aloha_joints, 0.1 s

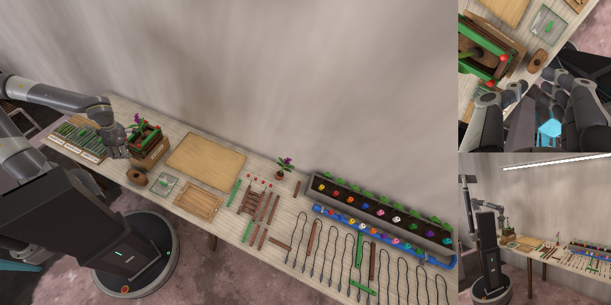R joints -10 55 -110 142 -100 -88 -71, 134 -284 289, 1 0 -100, -80 60 -1, 25, tips 0 -25 176, 30 23 178, 0 23 178, -30 23 178. Torso joints 837. Base. Camera -623 -224 1139, 40 -43 -81, -67 -74 6
[-0.170, 0.955, -1.916, 2.486, -1.752, -1.533, -1.244, 0.16, 0.000, -0.025, 0.176, 0.030, 0.023, 0.178, 0.000, 0.023, 0.178, -0.030, 0.023, 0.178, 0.837, 0.000, 0.000, 0.000]

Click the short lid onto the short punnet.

[0.027, 0.943, -1.789, 2.487, -1.723, -1.425, -1.286, 0.16, 0.000, -0.025, 0.176, 0.030, 0.023, 0.179, 0.000, 0.023, 0.178, -0.030, 0.023, 0.179, 0.836, 0.000, 0.000, 0.000]
